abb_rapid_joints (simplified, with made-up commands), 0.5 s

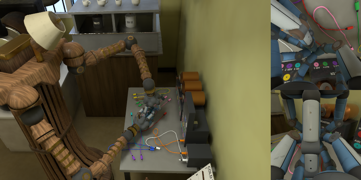R joints 28 49 -104 98 -81 -12 -97, 616 298 128, 37 93 4, 66 -24 -71, 8, tips 0 -18 178, 13 0 178, 0 9 179, -13 0 178. L joints 57 96 -104 117 78 -82 38, 626 326 135, 9 19 -98, -91 41 0, 0, tips 0 8 163, 115 0 177, 0 -9 162, -115 0 178. Torso joints 351. Base. Camera 921 -841 1328, -27 72 -64, 95 32 -5
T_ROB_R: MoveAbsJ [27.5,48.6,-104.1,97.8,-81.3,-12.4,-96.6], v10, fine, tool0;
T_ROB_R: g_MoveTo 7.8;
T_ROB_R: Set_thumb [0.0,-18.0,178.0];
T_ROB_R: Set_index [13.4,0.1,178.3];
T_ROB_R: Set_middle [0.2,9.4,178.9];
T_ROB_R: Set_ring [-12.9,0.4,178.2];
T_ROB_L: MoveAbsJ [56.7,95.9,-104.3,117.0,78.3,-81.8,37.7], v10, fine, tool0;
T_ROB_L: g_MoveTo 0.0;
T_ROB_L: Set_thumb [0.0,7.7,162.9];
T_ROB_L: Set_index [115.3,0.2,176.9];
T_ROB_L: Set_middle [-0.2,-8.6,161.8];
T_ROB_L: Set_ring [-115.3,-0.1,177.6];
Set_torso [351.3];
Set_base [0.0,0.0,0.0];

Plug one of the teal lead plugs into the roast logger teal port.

T_ROB_R: MoveAbsJ [27.6,48.7,-104.2,97.9,-81.3,-12.3,-96.5], v10, fine, tool0;
T_ROB_R: g_MoveTo 0.0;
T_ROB_R: Set_thumb [0.0,-4.3,170.0];
T_ROB_R: Set_index [-7.4,-0.2,165.4];
T_ROB_R: Set_middle [0.2,-12.7,164.8];
T_ROB_R: Set_ring [6.9,0.2,166.1];
T_ROB_L: MoveAbsJ [56.7,95.9,-104.4,116.9,78.3,-81.8,37.7], v10, fine, tool0;
T_ROB_L: g_MoveTo 21.9;
T_ROB_L: Set_thumb [0.0,20.6,162.9];
T_ROB_L: Set_index [139.2,0.2,163.4];
T_ROB_L: Set_middle [-0.2,-20.7,162.9];
T_ROB_L: Set_ring [-137.4,-0.1,165.2];
Set_base [-0.2,-0.1,0.0];
